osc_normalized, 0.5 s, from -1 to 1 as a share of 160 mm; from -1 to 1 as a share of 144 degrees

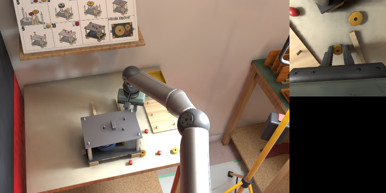R 682 -232 15, 0 -1 -100, 64 77 0, 24. Base. Camera -40 268 1100, 52 -41 -74, -56 -82 6

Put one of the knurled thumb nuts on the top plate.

[-0.003, 0.018, 0.095, 0.001, 0.000, 0.002, 1.00, 0.000, 0.000, 0.000]
